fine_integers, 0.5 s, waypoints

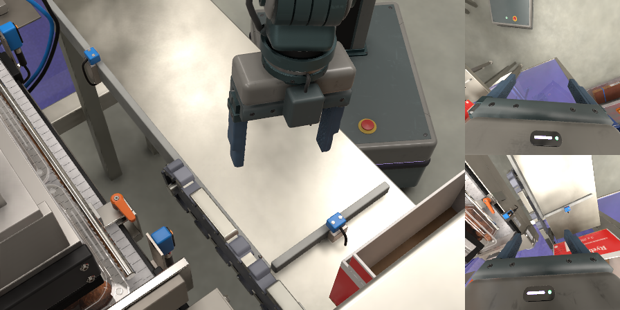R 732 -287 1061, 15 -7 -99, -18 98 -9, 89. L 451 379 1186, 0 0 -100, 0 100 0, 110. Camera 1102 -363 1651, -52 3 -85, 7 100 -1
73220,-28745,106111,-2750,29835,-1185,8852,45069,37889,118580,-9,-31401,45,11000

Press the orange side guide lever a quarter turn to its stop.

72338,-37806,103274,-7585,27322,-3498,2254,45115,37947,118506,-17,-31406,37,11000
